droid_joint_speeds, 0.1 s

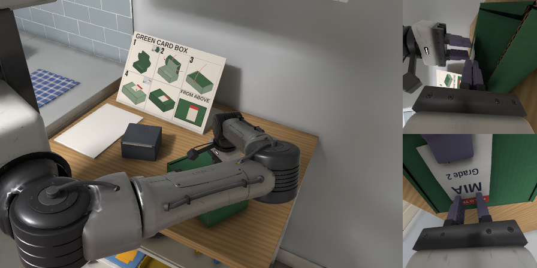R joints 84 22 -109 81 88 -68 -108, 573 -99 96, 0 0 -100, 20 98 0, 27. L joints 13 2 -56 98 -56 -51 -24, 487 -83 94, 97 -19 -14, -13 3 -99, 0. Torso joints 437. Base. Camera -54 -564 838, 59 52 -62, 70 -71 7

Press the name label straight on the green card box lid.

[-0.06, -0.03, -0.01, -0.05, -0.04, 0.04, 0.00, 0.72, 0.00, 0.00, 0.00, 0.01, 0.00, 0.00, 0.00, 1.00, -0.001, 0.000, 0.000, 0.00]
